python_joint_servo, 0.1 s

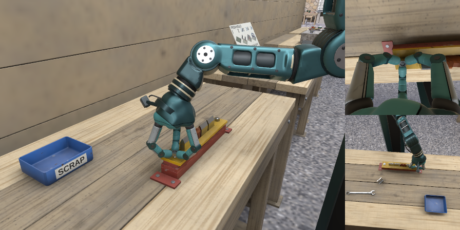R joints 2 -11 103 24 -59 140, 373 31 49, 1 0 -100, -85 -53 -1, 13, tips 0 -14 136, 13 7 136, -14 8 136. Torso joints 811. Base. Camera 301 563 389, 13 -91 -40, -99 -15 1
arm.servo_j([0.029, -0.194, 1.803, 0.427, -1.034, 2.446])
arm.gripper.move(0.013)
arm.move_thumb(0.000, -0.014, 0.136)
arm.move_index(0.013, 0.007, 0.136)
arm.move_middle(-0.014, 0.008, 0.136)
torso.move(0.811)
base.move(0.000, 0.000, 0.000)

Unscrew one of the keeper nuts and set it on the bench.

arm.servo_j([0.047, -0.178, 1.791, 0.484, -1.097, 2.325])
arm.gripper.move(0.012)
arm.move_thumb(0.000, -0.014, 0.135)
arm.move_index(0.011, 0.006, 0.135)
arm.move_middle(-0.012, 0.007, 0.134)
